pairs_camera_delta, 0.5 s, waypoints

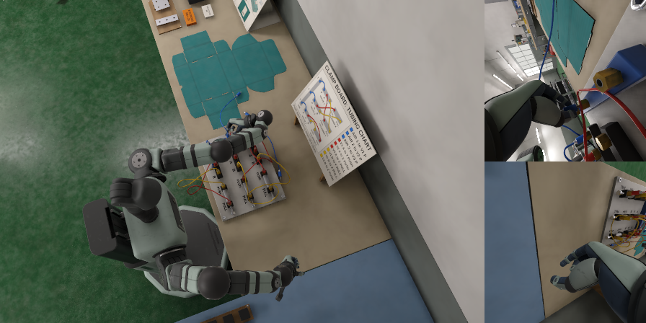R 217 413 1403, 75 35 56, -40 -42 81, 13, tips 13 22 105, 13 58 106, 5 36 62, -8 34 56. L -60 -120 1676, -53 74 42, 71 66 -26, 1, tips 12 -30 104, 13 -50 106, 6 -38 53, -8 -36 47. Base. Camera 2408, -4 -34 -94

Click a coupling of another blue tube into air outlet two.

R: position x=+0 y=+0 z=+0 rotation rx=+0.0 ry=+0.1 rz=+0.0 grip=+1 thumb thumb_x=+0 thumb_y=+0 thumb_z=+0 index index_x=-1 index_y=+0 index_z=+0 middle middle_x=+0 middle_y=+0 middle_z=-1 ring ring_x=+0 ring_y=+1 ring_z=+0 | L: position x=+1 y=+2 z=+6 rotation rx=-0.2 ry=-1.9 rz=-5.1 grip=-1 thumb thumb_x=+5 thumb_y=-20 thumb_z=-8 index index_x=+5 index_y=+23 index_z=-10 middle middle_x=+0 middle_y=+0 middle_z=+0 ring ring_x=+0 ring_y=+0 ring_z=+0 | base forward=+0 left=+0 turn_left=+0.0
